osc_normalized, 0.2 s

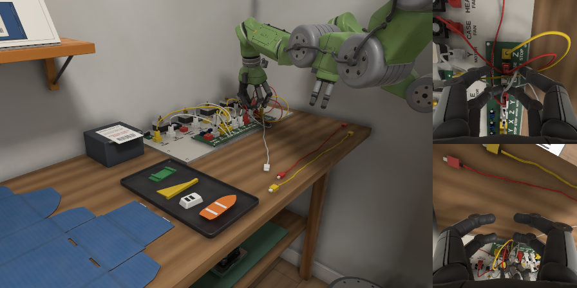R 403 -184 89, 12 12 -99, -34 94 7, 27, tips 19 -21 130, 18 22 131, -18 21 131, -18 -21 130. L 600 -97 73, 3 -23 -97, -100 -1 -2, 48, tips 19 32 147, 18 -33 146, -18 -9 143, -18 7 143. Base. Camera -28 831 416, 60 -69 -41, -75 -66 1

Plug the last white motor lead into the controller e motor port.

[0.000, 0.000, 0.000, 0.000, 0.000, 0.000, 0.57, 0.000, 0.000, 0.000, 0.000, 0.000, 0.000, 0.000, 0.000, 0.000, 0.000, 0.000, 0.000, -0.011, 0.001, 0.001, 0.000, 0.000, 0.000, 0.24, 0.000, 0.000, 0.000, 0.000, 0.000, 0.000, 0.000, 0.000, 0.000, 0.000, 0.000, 0.000, 0.000, 0.000, 0.000]
